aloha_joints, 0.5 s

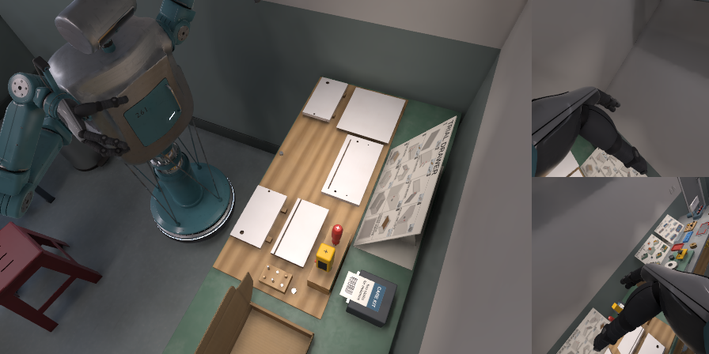R joints 108 57 -40 130 -113 96 -35, 448 -205 593, 67 71 -22, 69 -70 -18, 96, tips 15 -12 123, 21 106 124, 4 106 125. L joints -2 136 49 112 65 -69 158, 527 266 670, 92 -33 -21, -36 -93 -10, 96, tips 15 12 123, 21 -106 124, 4 -106 125. Torso joints 305. Base. Camera 1058 -379 1172, -39 35 -85, 79 61 -11
[-0.035, 2.374, 0.858, 1.953, 1.127, -1.199, 2.757, 1.00, 0.015, 0.012, 0.123, 0.021, -0.106, 0.124, 0.004, -0.106, 0.125, 1.881, 0.994, -0.691, 2.271, -1.966, 1.674, -0.618, 1.00, 0.015, -0.012, 0.123, 0.021, 0.106, 0.124, 0.004, 0.106, 0.125, 0.305, 0.000, 0.000, 0.000]

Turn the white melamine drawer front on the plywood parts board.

[-0.034, 2.373, 0.858, 1.952, 1.128, -1.200, 2.756, 1.00, 0.015, 0.012, 0.123, 0.021, -0.106, 0.124, 0.004, -0.106, 0.125, 1.883, 0.992, -0.691, 2.271, -1.965, 1.675, -0.617, 1.00, 0.015, -0.012, 0.123, 0.021, 0.106, 0.124, 0.004, 0.106, 0.125, 0.305, 0.102, -0.090, 0.096]
